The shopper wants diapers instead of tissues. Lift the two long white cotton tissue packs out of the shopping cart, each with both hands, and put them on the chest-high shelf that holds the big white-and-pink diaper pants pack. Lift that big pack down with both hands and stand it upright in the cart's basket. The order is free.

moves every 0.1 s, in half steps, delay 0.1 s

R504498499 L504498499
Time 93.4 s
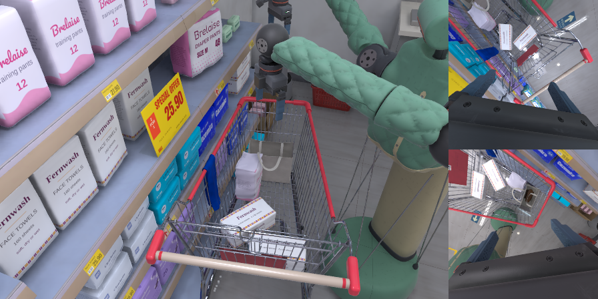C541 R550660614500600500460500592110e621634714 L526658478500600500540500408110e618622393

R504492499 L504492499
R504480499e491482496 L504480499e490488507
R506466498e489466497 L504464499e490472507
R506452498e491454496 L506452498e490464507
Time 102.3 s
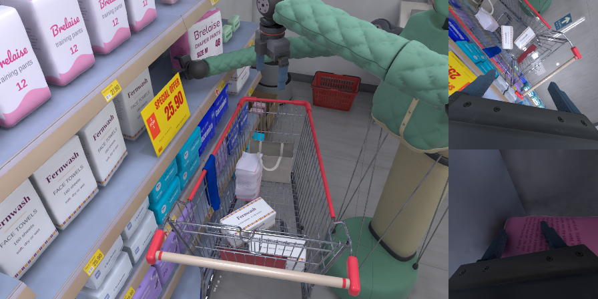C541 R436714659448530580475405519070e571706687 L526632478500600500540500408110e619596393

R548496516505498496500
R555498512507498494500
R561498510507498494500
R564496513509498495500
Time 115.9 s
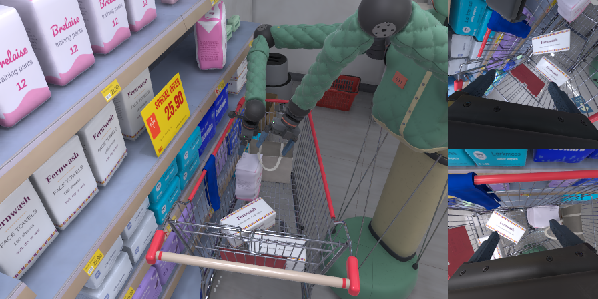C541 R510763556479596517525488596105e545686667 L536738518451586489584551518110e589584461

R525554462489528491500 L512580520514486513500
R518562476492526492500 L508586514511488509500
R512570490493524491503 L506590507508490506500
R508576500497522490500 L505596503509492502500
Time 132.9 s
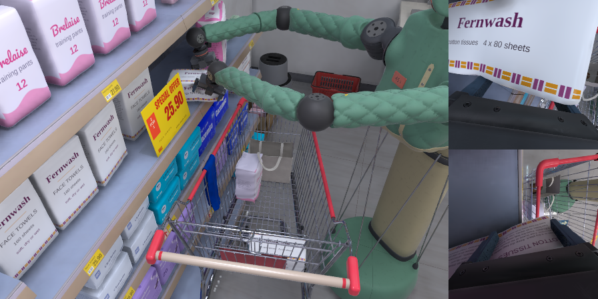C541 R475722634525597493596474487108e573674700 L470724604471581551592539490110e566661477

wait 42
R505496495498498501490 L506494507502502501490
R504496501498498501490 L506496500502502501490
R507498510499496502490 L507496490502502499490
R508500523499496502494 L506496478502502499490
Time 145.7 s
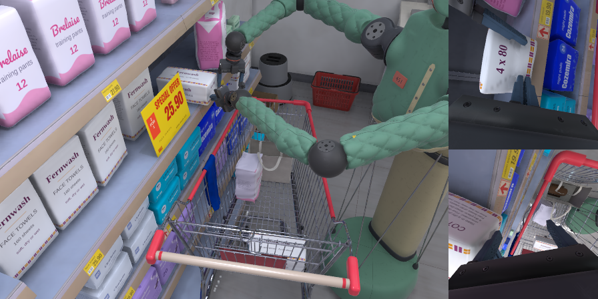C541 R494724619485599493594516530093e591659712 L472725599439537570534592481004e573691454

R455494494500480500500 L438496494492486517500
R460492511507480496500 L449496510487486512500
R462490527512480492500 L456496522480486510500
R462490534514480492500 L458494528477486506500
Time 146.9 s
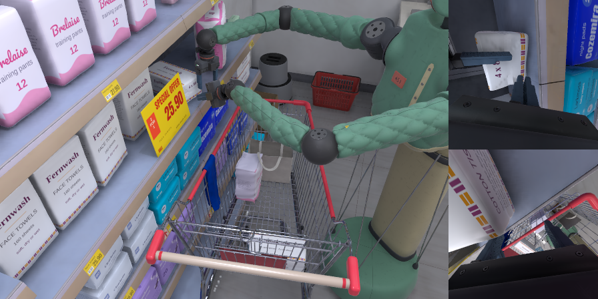C541 R471720618497600491569509571085e573676699 L466723597425545548523586455004e571685458

R477498469497496511500 L591488462495506497500
R473500476502502514500 L591482462495504497500
R471502477504506515500 L591480460495504497500
R471502477507508517500 L590478458495502497500
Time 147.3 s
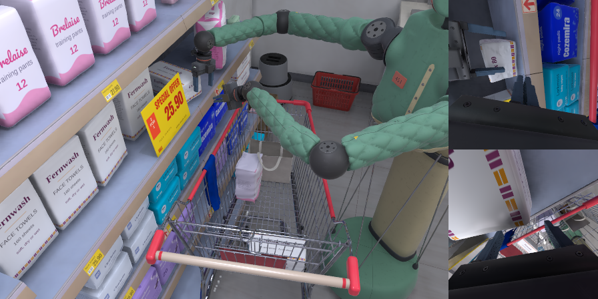C541 R465720612489599489567516573085e570679696 L485721589427548549522584451004e574683443

R471500477507506517500 L586480457
R474498482506506515500 L573482465497502497500
R484498488505506509500 L552488477
R492498494502502506500 L532492487
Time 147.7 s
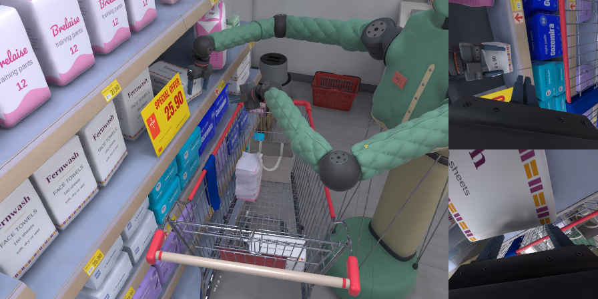C541 R459721607478597494568520570085e566682693 L501717581429550549523583449004e578681433

hold
hold
hold
L504496499500500500505
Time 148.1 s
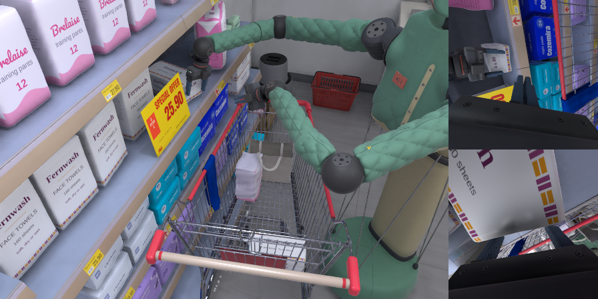C541 R458722607476597494568521570085e566682692 L503717580429551549523582448004e578681432

R498496499501502502500 L507498490500498500500
R490498501499502502500 L511500480501494498508
R480500503495504504500 L518506462502488493500
R471500506493508504500 L526510445504482491508
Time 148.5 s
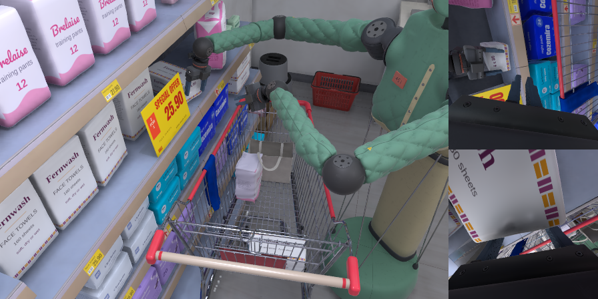C541 R456722607475597494569522569085e566683692 L505717577428551547526582450012e580683429

R461498509491516505500 L532514429505478488500
R456498512491524505500 L537516415505474488508
R450498516490530507497 L539516408505472486500
R450496516490532507500 L539516410506472486507
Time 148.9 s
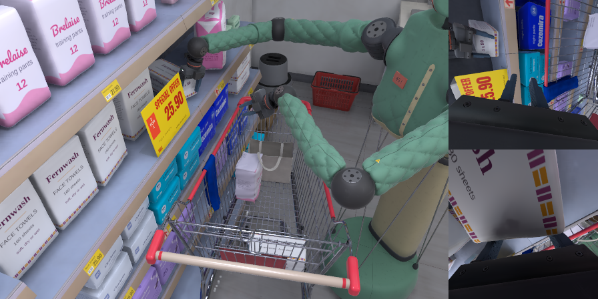C541 R446722609471595491577529557085e564686689 L512721560426557536542581459028e587689417

R453494519491530507500 L542518412506470486500
R452496522491530507500 L543520409504470484508
R456496527495530504500 L543516409504470484500
R463496533500530500500 L541518410506470486508
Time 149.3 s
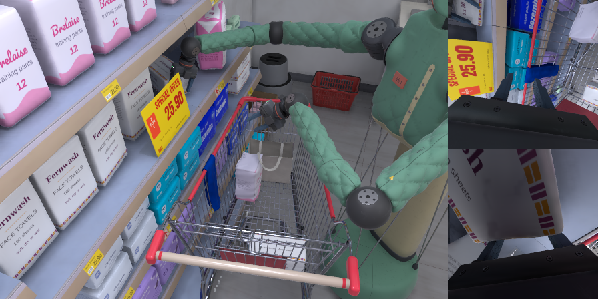C541 R435722614465593491586535537082e561688686 L520725541426564522558577473043e595695406

R467496538504530499500 L543520407506470486500
R468496540504530501503 L543518407506472486508
R469496540504530499500 L542516412504472486500
R470496542505528496500 L544518411504470484507
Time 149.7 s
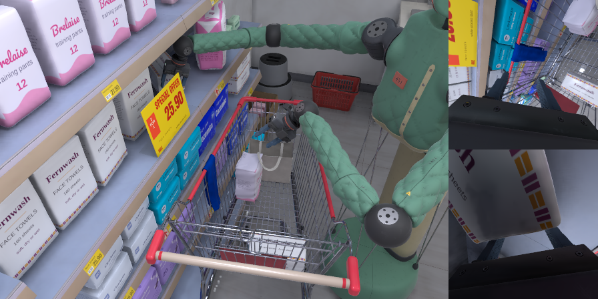C541 R427722622465594501592534518085e557689681 L529730520430571510570571491059e607700394

R472496543509526495500 L544518411506470484500
R474496542511524495500 L544518411506472484508
R475494544512524492500 L543518409504472486500
R475492544512524490500 L544518411504470486508
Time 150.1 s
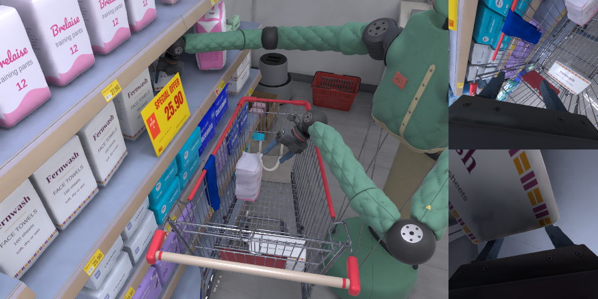C541 R420723631471595512596529502085e551689675 L538734501438579498578562510074e619702384

R478496541514522490500 L545518409506470484500
R481496534512520490500 L546518411506472484505
R485494514509514493500 L542516418504474486500
R493494491505508496500 L537512432503476489500
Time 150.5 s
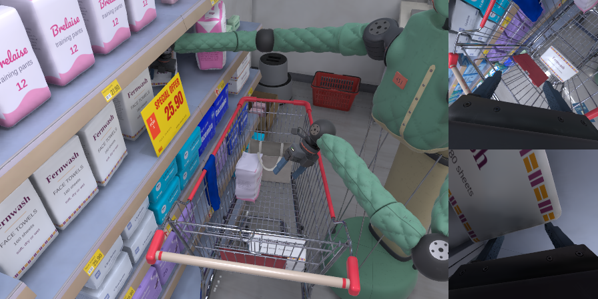C541 R415722639481595524597522489085e545688666 L547739482449585490580552530087e633704374

R497496482 L529508446504482491500
R498496480 L520506467503488495500
R500496485 L512502482
L505500495499498498503
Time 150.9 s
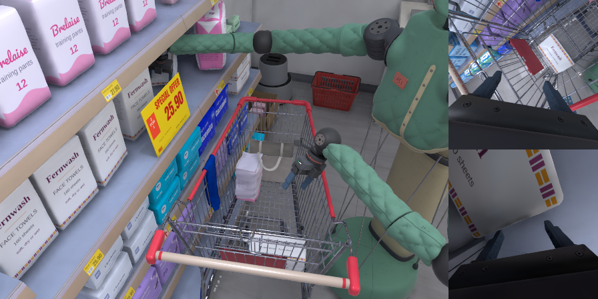C541 R414722636482595526597521487085e543689663 L552741472455588486578546541087e639704370

hold
L502496499
hold
R506494498
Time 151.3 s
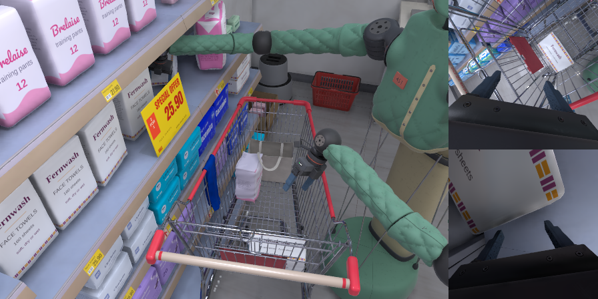C541 R413722635482595526597521487085e543688663 L552741471456589485579546541090e639704370

L504498499
hold
hold
R503496497500500500496
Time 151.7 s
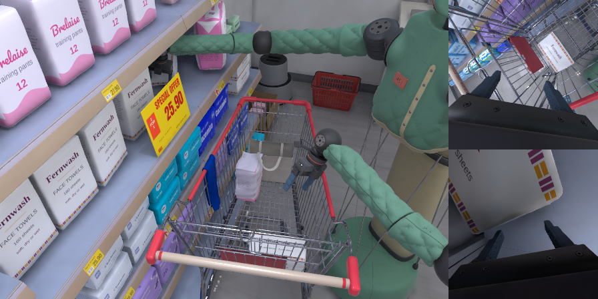C541 R414722635482595526597521487085e543689663 L552741471456589485579546541090e639704370

R510496497501498502500
R522494496501496502488
R540494495499494502500
R557496490497490505488
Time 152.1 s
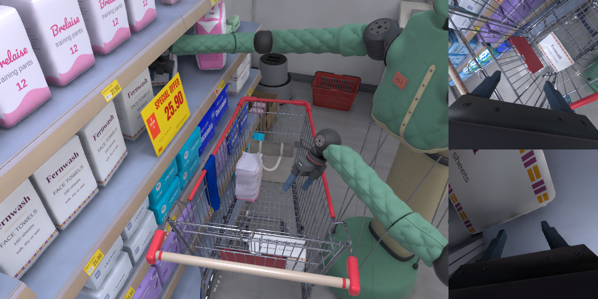C541 R418722634480595526597523490073e546689668 L552741471456589485579546541090e639704370

R576494489495486505500
R588494488493484506489
R594494486493482506500
R595496484493480506489
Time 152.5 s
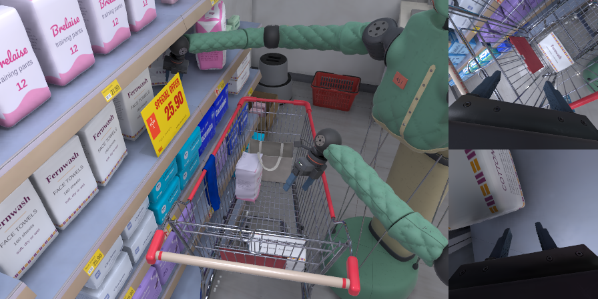C541 R435722632473594520596527501050e559688684 L552741471456589485579546541090e639704370

R593500476490482503500
R590502467487484499491
R585506454482484497500
R584510444477486492492
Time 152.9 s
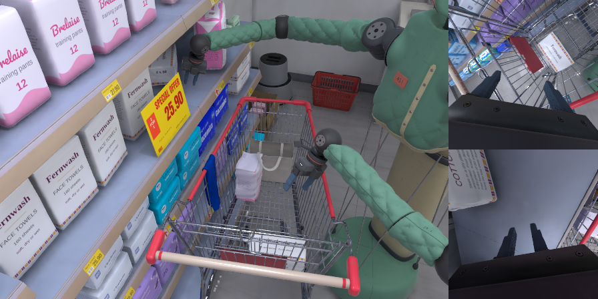C541 R454723625470595508595529511030e572682697 L552741471456589485579546541090e639704370

R583516433472486487500
R581518426469486486492
R580516422469488484500
R581516419469488484495
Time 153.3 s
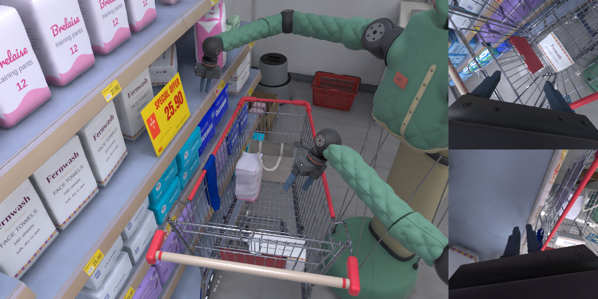C541 R471727610480597485596522515014e578679702 L552741471456589485579546541090e639704370

R580516422469488484500
R579518424467490484500
R574520421465492487500
R565522426466494489500
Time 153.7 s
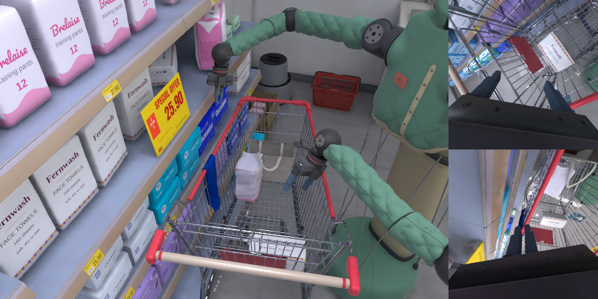C541 R488732593492592461597516517008e582679705 L552741471456589485579546541090e639704370

R557526428466496489500
R554528427466500489503
R552530427464502489503
R552528427464502489497
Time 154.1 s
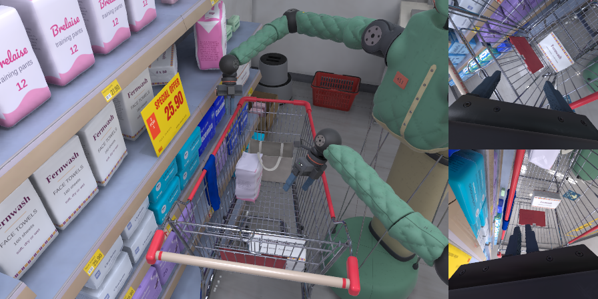C541 R499738578499579439598512515011e584682705 L552741471456589485579546541090e639704370

R553528429464500489500
R553526429464500489500
R552526432464502491500
R551528430466502491500
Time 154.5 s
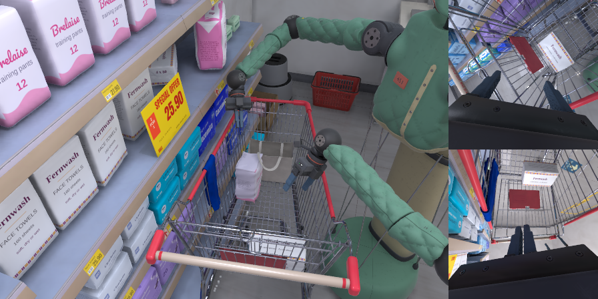C541 R510745562504560420599508511005e586692704 L552741471456589485579546541090e639704370

R547528429472502489500
R545528423478502489500
R540530420491500490500
R537534415501500487500
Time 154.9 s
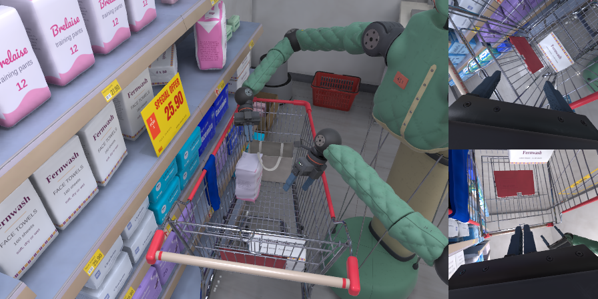C541 R519752546508547412600501509005e586708698 L552741471456589485579546541090e639704370

R533534410507500488500
R531536408511498489500
R529536409515498487500
R531536408515500487500
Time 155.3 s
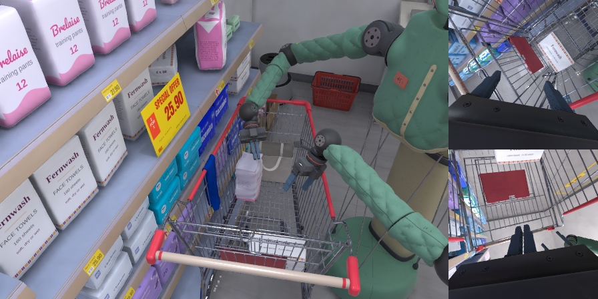C541 R525761526513552416599490510005e577722684 L552741471456589485579546541090e639704370

R533534408516500489500
R531534410516498489500
R531536408515498487500
R531536410513500488500
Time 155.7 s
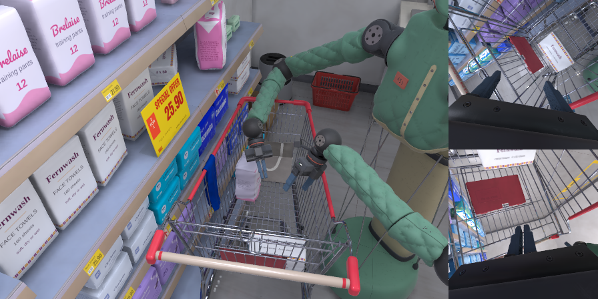C541 R531769506520560422598480509005e568733665 L552741471456589485579546541090e639704370

R531536410513500488500
R532538412516498489500
R532544421515496494500
R531554431512496499500
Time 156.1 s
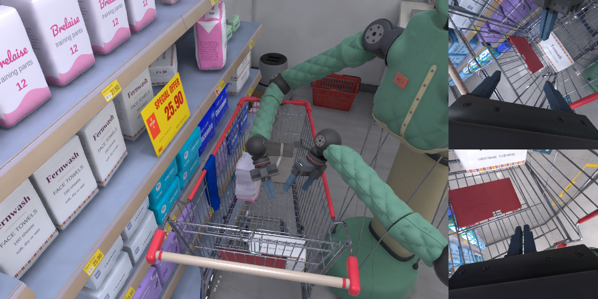C541 R538778487525566429596472508005e563742646 L552741471456589485579546541090e638704371

R533566447511494503500
R533572462509492510500
R533578470510492512500
R532582474510492514500
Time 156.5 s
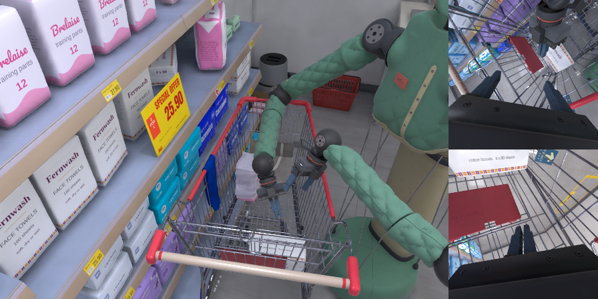C541 R544795477526572436596476511005e563749634 L552741471456589485579546541090e638704370

R532584474508490514500
R532584474508490514500
R533582476508490514500
R531580477508490514500
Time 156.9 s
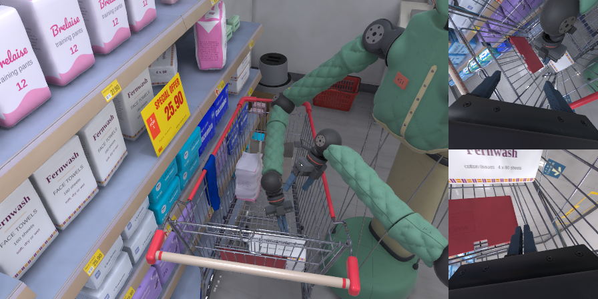C541 R551814471522579443597485518005e567756626 L552741471456589485579546541090e638704371

R531582477508492514500
R530582475508490514500
R532584474508490514500
R531580477508492514500
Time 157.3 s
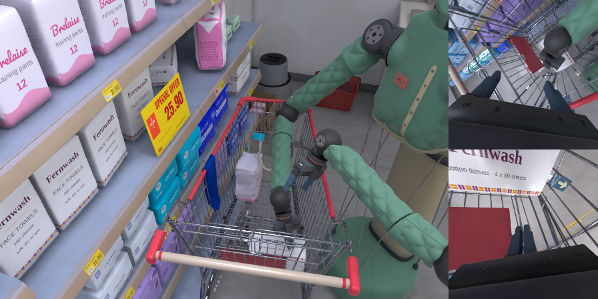C541 R558832466518584449597494524005e571762616 L552741471456589485579546541090e638704371

R530576479508492514500
R524564481508492512500
R517546487505494509500
R514530492504496505500
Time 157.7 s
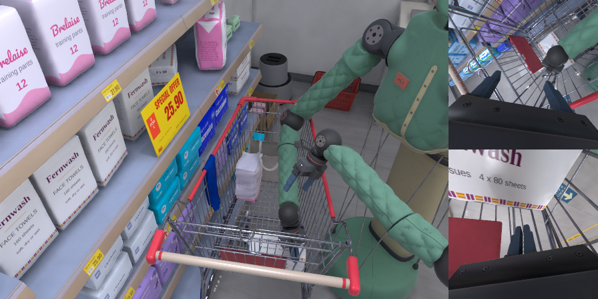C541 R563847461513588454595501530005e575767607 L552741471456589486579546541090e638704371

R509514495
R504504499
hold
hold
